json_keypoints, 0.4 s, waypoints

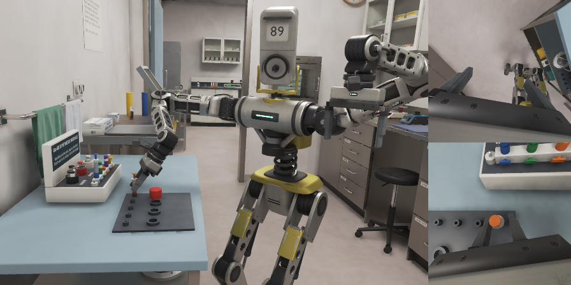R 474 -303 849, 52 -28 -81, -47 -88 0, 36. L 325 397 1119, 0 0 -100, 0 -100 0, 110. Base. Camera 1135 682 1268, -72 -66 -21, -68 74 3
{"right": {"points": [412.0, -269.7, 945.6, 487.3, -278.7, 848.6, 461.0, -327.8, 848.7]}, "left": {"points": [325.1, 396.5, 1238.6, 325.1, 331.5, 1118.7, 325.0, 461.5, 1118.6]}, "base": [0.0, 0.0, 0.000]}

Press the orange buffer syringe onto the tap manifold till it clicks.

{"right": {"points": [411.3, -269.5, 938.9, 486.7, -278.4, 841.9, 460.5, -327.5, 842.0]}, "left": {"points": [324.7, 396.7, 1238.9, 324.9, 331.7, 1118.8, 324.7, 461.7, 1118.9]}, "base": [0.0, 0.1, 0.000]}
